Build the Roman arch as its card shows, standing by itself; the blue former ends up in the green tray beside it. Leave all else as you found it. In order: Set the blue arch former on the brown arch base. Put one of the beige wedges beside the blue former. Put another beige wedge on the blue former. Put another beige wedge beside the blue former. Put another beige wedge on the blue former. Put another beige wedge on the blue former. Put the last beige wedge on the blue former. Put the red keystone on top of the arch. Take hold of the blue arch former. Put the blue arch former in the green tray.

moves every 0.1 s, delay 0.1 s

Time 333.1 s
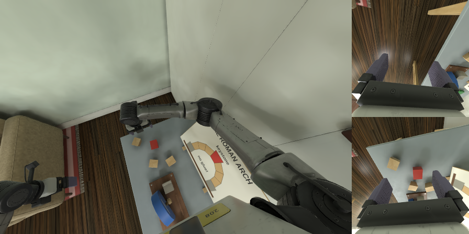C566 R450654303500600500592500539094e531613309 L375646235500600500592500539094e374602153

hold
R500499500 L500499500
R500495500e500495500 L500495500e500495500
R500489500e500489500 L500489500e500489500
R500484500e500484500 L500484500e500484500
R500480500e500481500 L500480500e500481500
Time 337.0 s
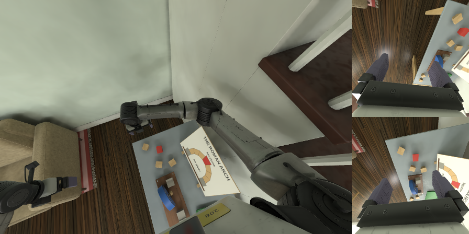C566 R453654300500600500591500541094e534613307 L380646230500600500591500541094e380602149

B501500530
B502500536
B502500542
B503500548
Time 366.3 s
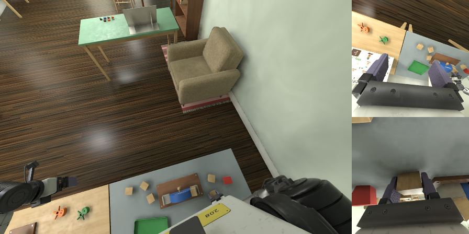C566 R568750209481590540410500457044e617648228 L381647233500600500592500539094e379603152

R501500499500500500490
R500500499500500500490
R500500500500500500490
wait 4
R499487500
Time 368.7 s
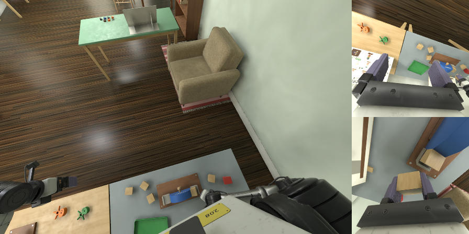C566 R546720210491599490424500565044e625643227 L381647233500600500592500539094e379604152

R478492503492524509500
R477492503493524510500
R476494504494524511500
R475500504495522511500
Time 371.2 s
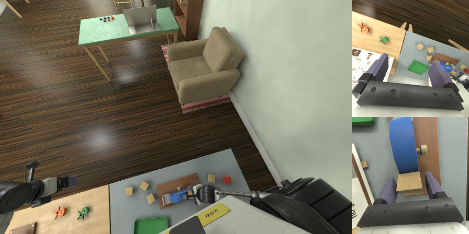C566 R527727214459590489474500597065e618647217 L381647233500600500592500539094e379604152

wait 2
R505489501 L507514499499500500470
R511477505 L514530499498501499500
R520470515500500498500 L522544498494503497500
R524470527501500496500 L526552497490506496500
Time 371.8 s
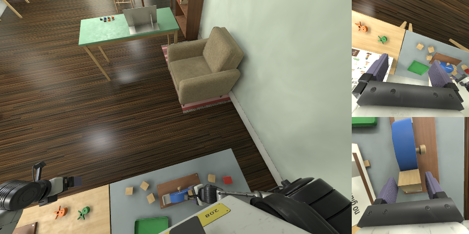C566 R530721215459591489474500597065e624643220 L385656233501600498593500538085e382610153

R526475540502500493500 L527555497487507495500
R528480548503500489500 L528555496485507495500
R527484552504500487500 L527555496484508496500
R527485552504500487500 L526555495485508496500
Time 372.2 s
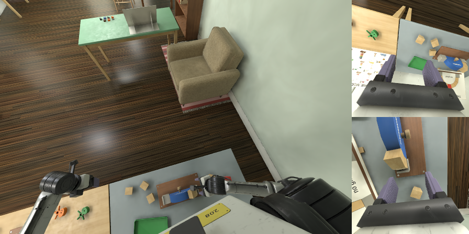C566 R542710232471595492474500597065e632637232 L397680231507597477596500528064e389626163

R527486552503500488500 L526554495485508496500
R527486552503500488500 L526554495484508497500
R526486552504500488500 L525554496484508498500
R525487549503500488500 L524554495485507498500
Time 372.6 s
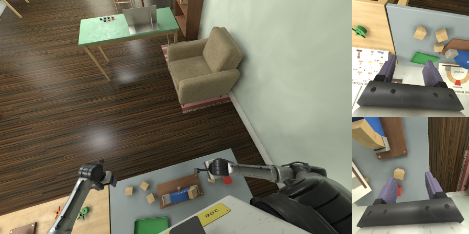C566 R553704255489599497474500597065e636631246 L408704229508588453599500516064e399639175

R521489541502500491500 L523554494485507498500
R516492532502500495500 L522553494487507499500
R511495521 L517547493491505500500
R507497513 L511539492495503500500
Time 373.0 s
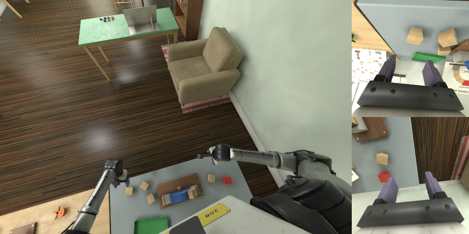C566 R561700270499600500474500596065e637628253 L416724227505577437600500507064e409647186

R503499506 L505527492
L503516494
R499500500 L501507496
hold
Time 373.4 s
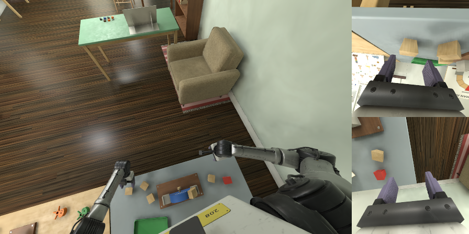C566 R563699273500600500474500596065e638626255 L420737224503574433600500504064e416651191

hold
hold
hold
L503498497501505500500
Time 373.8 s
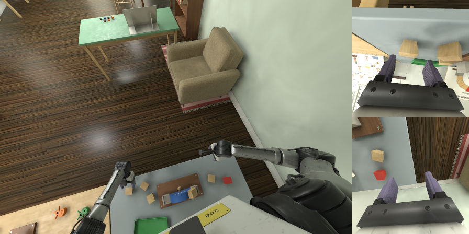C566 R563699273500600500474500596065e638626255 L420737223503574433600500504064e416651191

L506497494501512500500
L506497492502519500500
L504497494502523500500
L503497495503525499500
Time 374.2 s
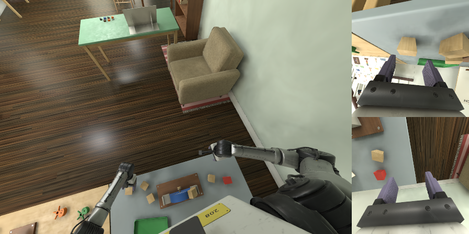C566 R563699273500600500474500596065e638626255 L422736221489576436599500484064e415651188

L503497496503526499500
L503497496502526499500
L504498496502526498500
L504498497502526498500
